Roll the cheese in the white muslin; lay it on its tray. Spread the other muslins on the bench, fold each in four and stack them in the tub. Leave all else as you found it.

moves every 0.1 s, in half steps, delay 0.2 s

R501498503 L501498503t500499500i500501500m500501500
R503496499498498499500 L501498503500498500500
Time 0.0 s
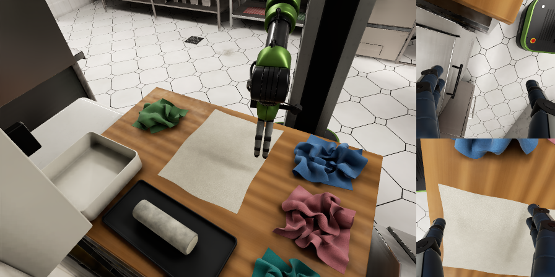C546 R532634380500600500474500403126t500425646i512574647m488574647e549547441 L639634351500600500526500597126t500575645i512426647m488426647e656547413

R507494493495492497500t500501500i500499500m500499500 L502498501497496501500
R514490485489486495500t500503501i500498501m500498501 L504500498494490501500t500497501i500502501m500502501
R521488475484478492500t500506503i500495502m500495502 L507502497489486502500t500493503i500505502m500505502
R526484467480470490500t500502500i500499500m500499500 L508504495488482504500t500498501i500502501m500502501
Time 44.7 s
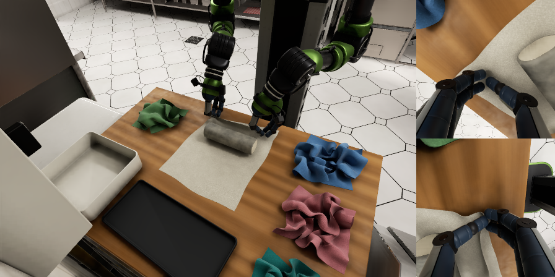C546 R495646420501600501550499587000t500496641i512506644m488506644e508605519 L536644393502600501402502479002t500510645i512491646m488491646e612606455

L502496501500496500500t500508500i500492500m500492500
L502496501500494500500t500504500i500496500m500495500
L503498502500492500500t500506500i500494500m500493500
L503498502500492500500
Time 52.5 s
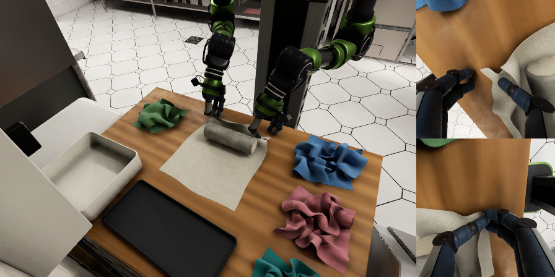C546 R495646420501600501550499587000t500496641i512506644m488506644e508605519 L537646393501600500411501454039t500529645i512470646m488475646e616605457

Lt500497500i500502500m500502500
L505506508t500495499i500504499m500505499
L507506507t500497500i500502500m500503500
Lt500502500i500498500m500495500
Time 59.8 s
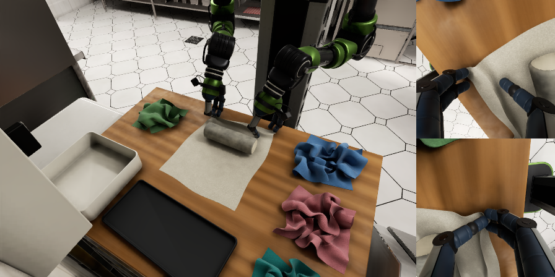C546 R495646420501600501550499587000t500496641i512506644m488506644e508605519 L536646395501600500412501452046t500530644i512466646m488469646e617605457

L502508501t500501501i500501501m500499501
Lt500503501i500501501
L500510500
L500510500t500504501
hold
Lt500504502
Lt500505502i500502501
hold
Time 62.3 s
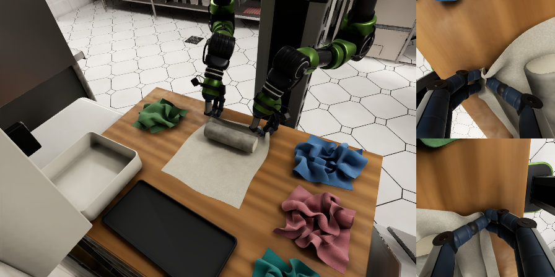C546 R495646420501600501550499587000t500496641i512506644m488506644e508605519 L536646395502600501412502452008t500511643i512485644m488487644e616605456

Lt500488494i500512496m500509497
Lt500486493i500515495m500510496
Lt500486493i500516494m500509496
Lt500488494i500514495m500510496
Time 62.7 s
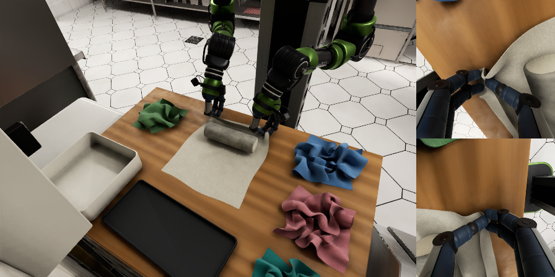C546 R495646420501600501550499587000t500496641i512506644m488506644e508605519 L536646395503600501412503452003t500508642i512485645m488492644e616606456

Lt500487493i500513495m500511495
L503502499501500498500
Lt500486492i500514494m500511495
hold
L502502501m500511495
hold
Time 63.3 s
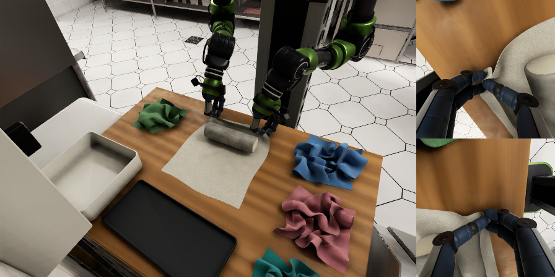C546 R495646420501600501550499587000t500496641i512506644m488506644e508605519 L536647395503600501412504452000t500504640i512492643m488494643e615606456

hold
R500496500 L503496499
R500488500503500499500 L501488498502502501500
R498478496504500498500 L500478496503502499500
R498468492505500496500 L498468492503504499500m500511495
R494460487507500497500 L494462487504504498500
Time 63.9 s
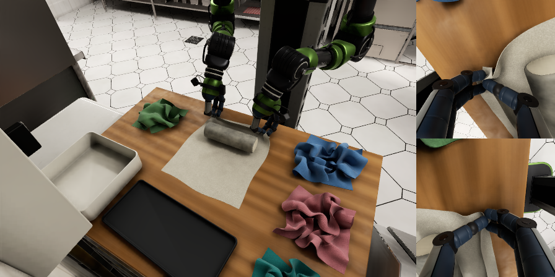C546 R495646420501600501550498587000t500496641i512506644m488506644e508605519 L536646395504600502412504452000t500504640i512492643m488495643e615606456

R492458483507500497500 L492460483504504498500t500486493i500514494
R488458478508500495500 L491462480507502497500
R486460474508502495500 L489464476507502497500
R483464468508502495500 L488466474508502495500t500485492i500515494m500509496
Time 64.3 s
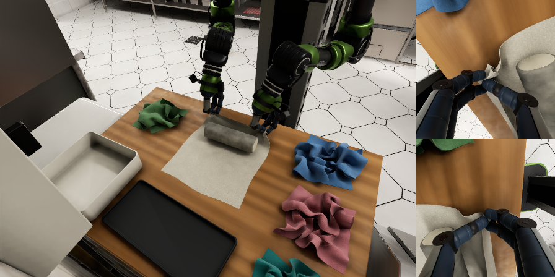C546 R495640418503600505550495587000t500496641i512506644m488506644e508606514 L535641393504600504411506454000t500503640i512492644m488497642e612606453

R482468465508502495500 L486470470509504497500m500510496
R479474463509502497500 L485474464509504497500i500516493
R479476463509502497500 L485478464511506498500t500484491m500511495
R478482460510504495500 L483482463511506498500
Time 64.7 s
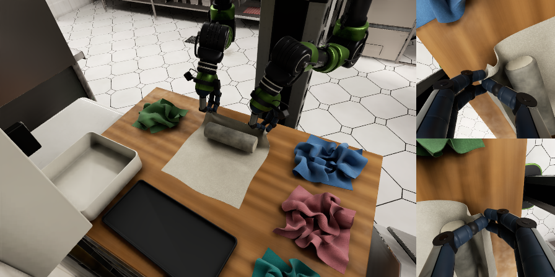C546 R492635413505599509550490586000t500496641i512506644m488506644e507607504 L533636389506600508411509455000t500503641i512492644m488497643e605607448

R477486459510504495500 L483486463512506496500i500517493
R477492459510504495500 L482490462512506496500
R475496458510502495500 L482494462512506493500i500517492
R475500458512502493500 L481498464513504494500t500483490m500511494
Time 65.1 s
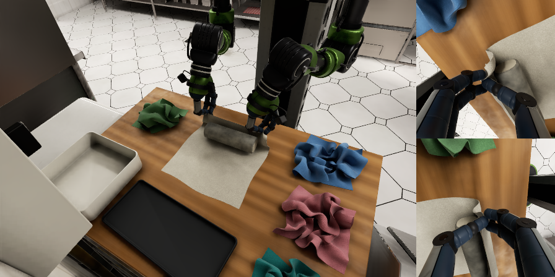C546 R489632407508599514551484584000t500496641i512506644m488506644e506607493 L531633383508599514410513459000t500503641i512492645m488497643e598607441

R476502456512502493500 L481498464512504493500
R476504456513502494500 L481500464513502494500
R475504458513502494500 L479500463512502493500
R477504459512500493500 L481502464512502493500
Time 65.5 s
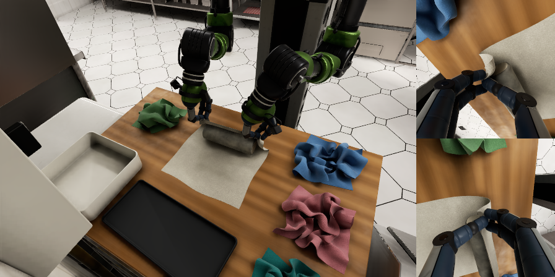C546 R485632400512597520552477582000t500496641i512506644m488506644e503605482 L528632377511597520409519462000t500503641i512492645m488498643e591605433

R477506462512500493500 L481504464510502495500
R482506469 L485506471509500494500
R485504479507500497500 L488504478507500497500
R491502487 L494504487
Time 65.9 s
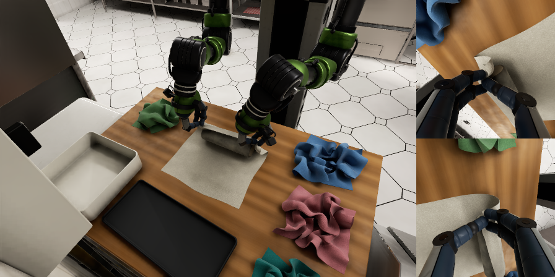C546 R482633393515595527551469580000t500496641i512506644m488506644e500603472 L524633372515595527410524465000t500503641i512492645m488498643e585603425

hold
hold
hold
hold
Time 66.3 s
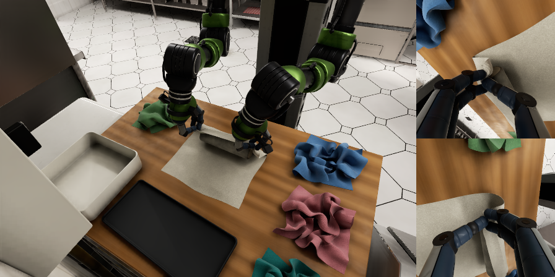C546 R480633390517594530551466579000t500495641i512506644m488506644e499601468 L523633368516594530410527466000t500503641i512492645m488498643e582601421

R498500499500500500500 L500504500501500498500
R496500495501500498500 L498504496
R494502491504500498500 L495504490502500497500
R491502487504500498500 L493506486502500497500
R489506484505500496500 L490508482505500496500
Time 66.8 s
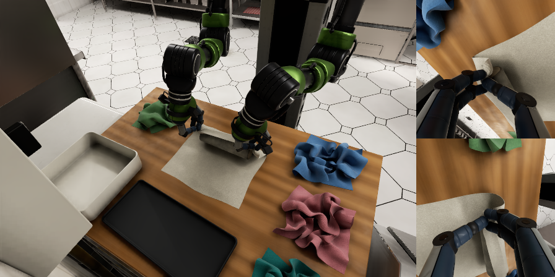C546 R480633390517594530550466579000t500495641i512506644m488506644e499601467 L522633368517594530410527466000t500503641i512492645m488498643e582601421

R487508482505500496500 L490512479505500496500
R487512480507500497500 L490516479505500496500
R487514482507502497500 L490518479505500496500
R489516484 L492522483505500496500
